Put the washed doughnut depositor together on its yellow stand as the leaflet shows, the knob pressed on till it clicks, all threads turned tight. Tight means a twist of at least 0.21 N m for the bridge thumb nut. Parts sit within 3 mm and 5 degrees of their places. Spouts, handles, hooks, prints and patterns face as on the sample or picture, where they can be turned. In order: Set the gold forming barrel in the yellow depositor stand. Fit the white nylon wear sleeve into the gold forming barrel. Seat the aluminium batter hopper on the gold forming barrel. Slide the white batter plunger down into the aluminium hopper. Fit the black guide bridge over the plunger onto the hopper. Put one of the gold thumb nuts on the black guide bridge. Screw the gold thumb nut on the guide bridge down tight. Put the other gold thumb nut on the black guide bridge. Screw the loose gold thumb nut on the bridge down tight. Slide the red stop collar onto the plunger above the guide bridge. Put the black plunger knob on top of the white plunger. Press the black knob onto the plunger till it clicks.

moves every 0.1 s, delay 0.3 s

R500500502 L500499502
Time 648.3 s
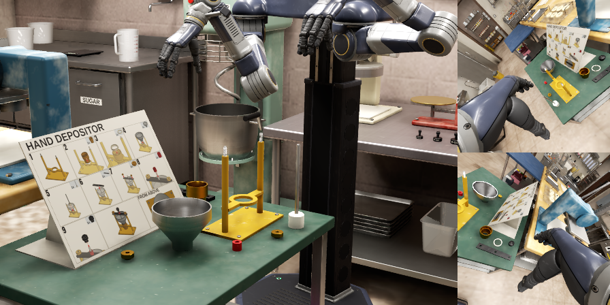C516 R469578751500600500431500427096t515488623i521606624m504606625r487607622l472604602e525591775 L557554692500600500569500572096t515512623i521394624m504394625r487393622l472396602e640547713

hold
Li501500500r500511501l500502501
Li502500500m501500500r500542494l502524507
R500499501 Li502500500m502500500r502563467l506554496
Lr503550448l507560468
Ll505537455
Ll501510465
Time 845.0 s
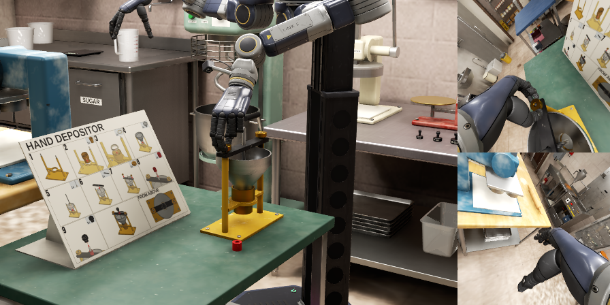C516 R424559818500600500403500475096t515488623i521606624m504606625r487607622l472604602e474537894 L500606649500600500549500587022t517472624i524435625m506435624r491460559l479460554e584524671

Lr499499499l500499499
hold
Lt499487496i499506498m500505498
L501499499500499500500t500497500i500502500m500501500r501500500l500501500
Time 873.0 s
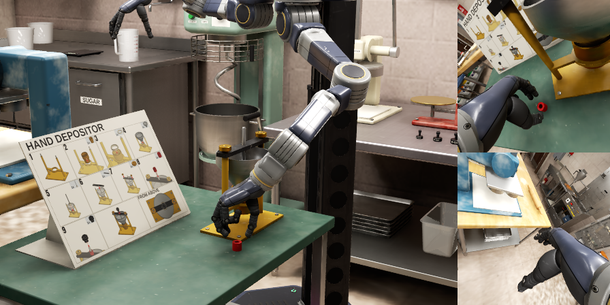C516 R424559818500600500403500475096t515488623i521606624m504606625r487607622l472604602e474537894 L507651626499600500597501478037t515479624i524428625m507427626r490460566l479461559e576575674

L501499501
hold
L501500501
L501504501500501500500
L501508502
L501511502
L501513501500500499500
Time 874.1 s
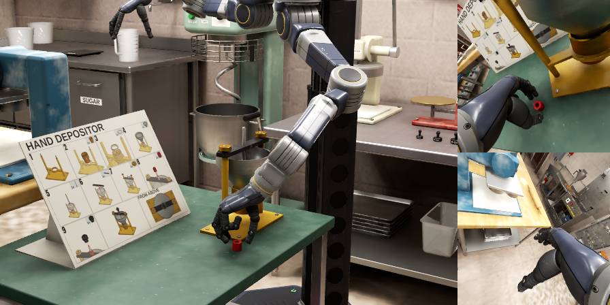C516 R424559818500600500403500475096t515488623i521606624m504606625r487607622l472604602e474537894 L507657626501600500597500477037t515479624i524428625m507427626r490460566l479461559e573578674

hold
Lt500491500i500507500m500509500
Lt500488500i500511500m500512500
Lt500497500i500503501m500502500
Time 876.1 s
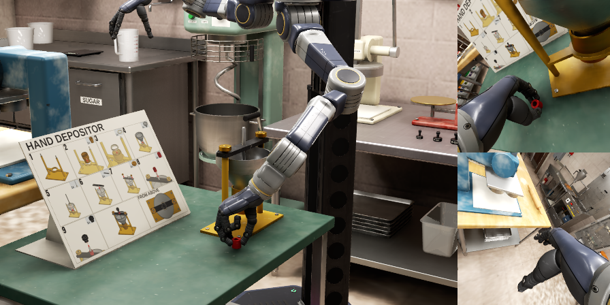C516 R424559818500600500403500475096t515488623i521606624m504606625r487607622l472604602e474537894 L507656626500600500597500476015t516468624i524438626m506438625r491460558l479460552e573578674

L501450502500507500500r499499499e509475493
L501446503500508500500t501490498r500499499e508473493
L501445506500508500500t501489497r500498499e507473493
L501446509500508500500e507474495
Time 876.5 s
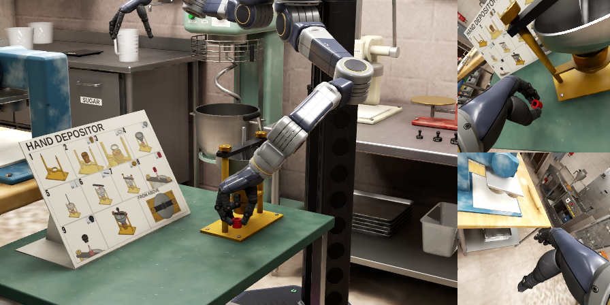C516 R424559818500600500403500475096t515488623i521606624m504606625r487607622l472604602e474537894 L507641626500600500596500470015t515468624i524438625m506439625r490459557l478459551e577572672

L502449512501509500500e506476497
L502454515501509500500e506477498
L502461517500512500500e503482498
L502468519500516500500e499485497
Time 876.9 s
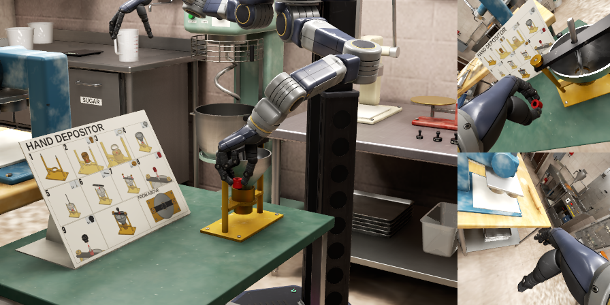C516 R424559818500600500403500475096t515488623i521606624m504606625r487607622l472604602e474537894 L507618628500600500591500459014t515468624i524438625m506439625r490457556l478458551e581560670

L503474521501518500500e497488497
L503477523501518500500e497489497
L503480525500518500500e500489499
L503485527500517500500
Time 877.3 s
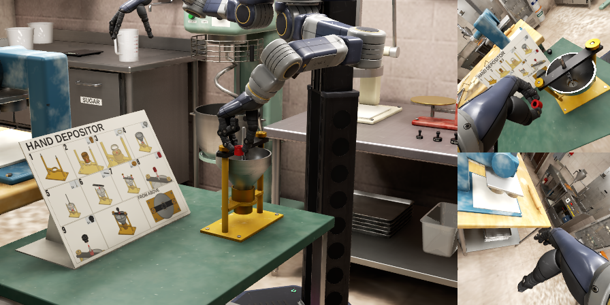C516 R424559818500600500403500475096t515488623i521606624m504606625r487607622l472604602e474537894 L508602636500600500581500441014t515468624i524438625m506439625r490457556l478458551e583551669

L504488527500517500500
L504490526501517500500
L503492524501518500500
L503494522500518500500e495494497
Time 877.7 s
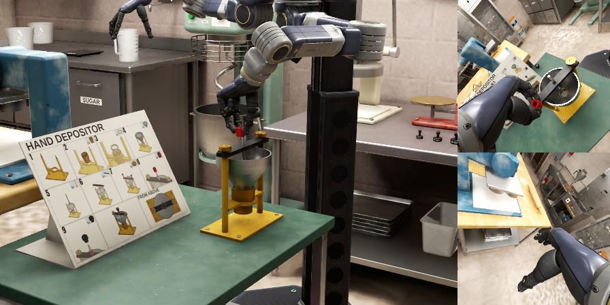C516 R424559818500600500403500475096t515488623i521606624m504606625r487607622l472604602e474537894 L509595647500600500563500422014t515468624i524438625m506439625r490457556l478458551e583547669

L503495521500516500500
L503495522500513500500
L503497522500509500500
L503503520501505500500
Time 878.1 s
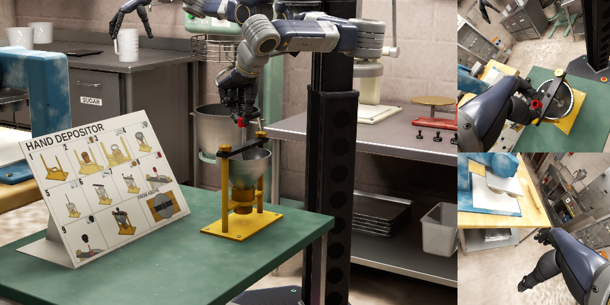C516 R424559818500600500403500475096t515488623i521606624m504606625r487607622l472604602e474537894 L510592656500600500540500408014t515468624i524438625m506439625r490457556l478458551e583546668

L502505514501502500500
hold
L501500501500500500500
hold
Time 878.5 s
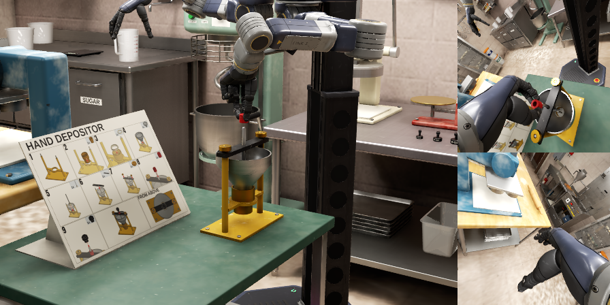C516 R424559818500600500403500475096t515488623i521606624m504606625r487607622l472604602e474537894 L511592665500600500528500404014t515468624i524438625m506439625r490457556l478458551e583546669

hold
L501503501
L501506501
L501507501e500499500
L501507501
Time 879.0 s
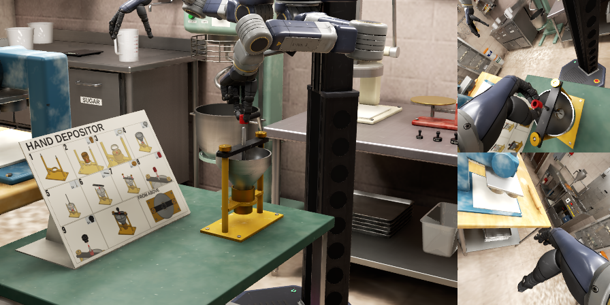C516 R424559818500600500403500475096t515488623i521606624m504606625r487607622l472604602e474537894 L511592666500600500528500404014t515468624i524438625m506439625r490457556l478458551e584547669

L501508501
L501510501
L501512501
L501514501
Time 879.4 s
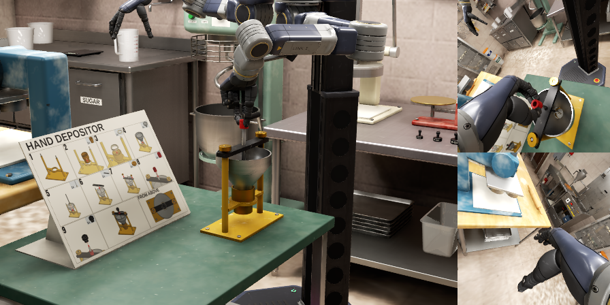C516 R424559818500600500403500475096t515488623i521606624m504606625r487607622l472604602e474537894 L511596666500600500528500404014t515468624i524438625m506439625r490457556l478458551e584547669

L501514501t500490497i499506498
L501513500
L501510500
L501507501
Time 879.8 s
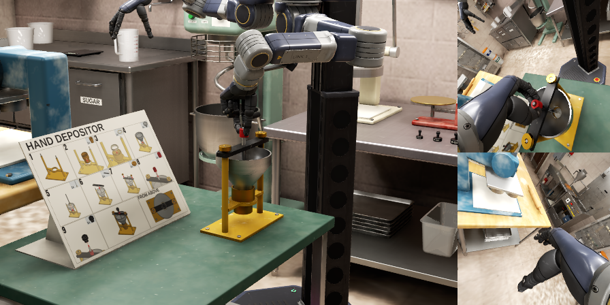C516 R424559818500600500403500475096t515488623i521606624m504606625r487607622l472604602e474537894 L511602666500600500528500404014t515468624i524438625m506439625r490457556l478458551e584552669

hold
L501501501
hold
hold
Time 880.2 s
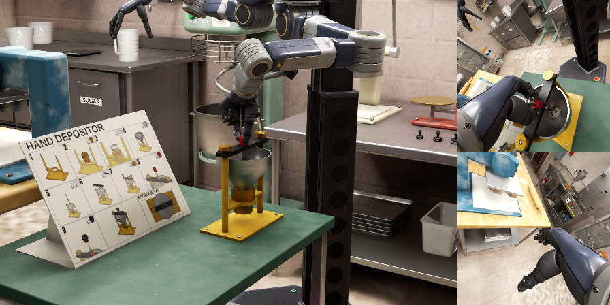C516 R424559818500600500403500475096t515488623i521606624m504606625r487607622l472604602e474537894 L511606666500600500528500404014t515468624i524438625m506439625r490457556l478458551e584554670

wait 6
Ri501500500r500492501l500499501
Ri502500500m501500500r500462496l502480507
Rm502500500r502438471l505448498
Ri502500500m502500500r502448450l507438471
Rr503475452l505460452
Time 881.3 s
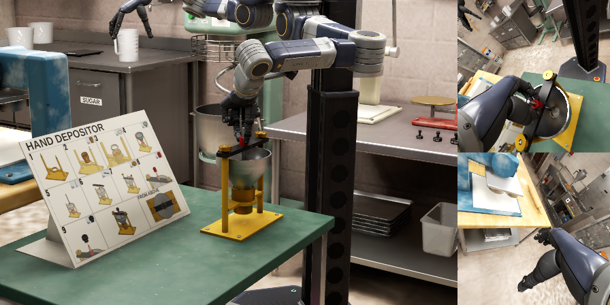C516 R424559818500600500403500475096t515488623i522605624m504606625r487601622l472603603e474537894 L511606666500600500528500404014t515468624i524438625m506439625r490457556l478458551e584554670

hold
Rl500501483
Rl501500498
R502503497500499500500t500508501i500489501m500492500r500500499l500501498 Lt500495499i499503499m500502499
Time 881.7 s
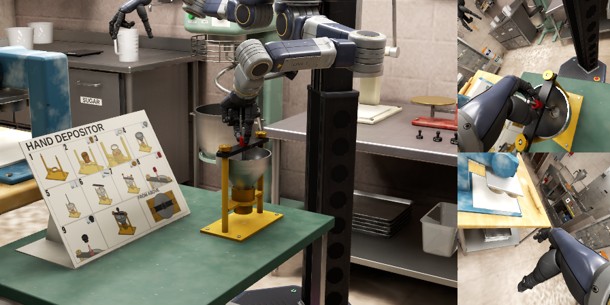C516 R424559818500600500403500475096t515488623i524605624m506606625r490540575l479538577e474537894 L511606666500600500528500404014t515468624i524438625m506439625r490457556l478458551e584554670

R505508490500497500500t500512501i500485501m500488500 Lt499500500i500501500m500501500
R509515480500494501500t500513501i500487500m500488500 L500497500t500501500i500499500m500498500
R513521471501492501500t500512500i500489500m500488500 L500490500t500502500i500497500m500497500e498493498
R516526464501490501500t500513500i500489500m500488500 L501484500t500503500i500496500m500496500e499489498
